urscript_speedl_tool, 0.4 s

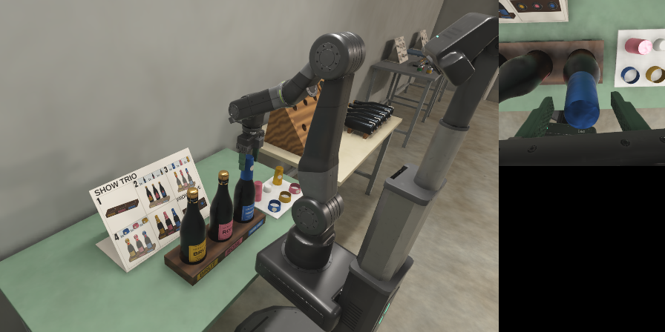R 50 590 992, 1 100 0, 55 0 83, 76. Base. Camera 1609, 5 52 85, 100 -9 0

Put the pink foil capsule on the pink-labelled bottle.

speedl(in_tool([0.002, 0.046, -0.147, 0.01, 0.01, -0.28]), a=5)
rq_move(80)
set_base([0.000, 0.000, 0.000])
